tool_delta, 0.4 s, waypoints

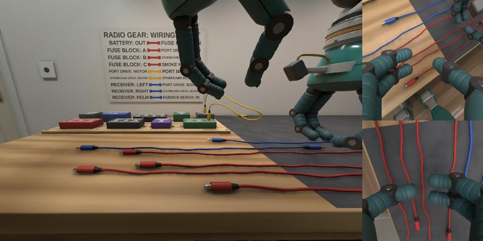R 245 81 189, 1 100 0, 5 0 100, 13, tips 0 -15 129, 12 14 131, -12 14 131. L 71 -18 171, 47 81 34, 79 -22 -58, 26, tips 0 22 146, 12 -21 147, -12 -21 146. Base. Head 0 13. Camera 125, 0 22 98, 100 0 0

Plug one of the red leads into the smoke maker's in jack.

R500499544500500502499t500500500i500500500m500500499 L500500500500500500499t500500499i500500500m500500500 B500500500
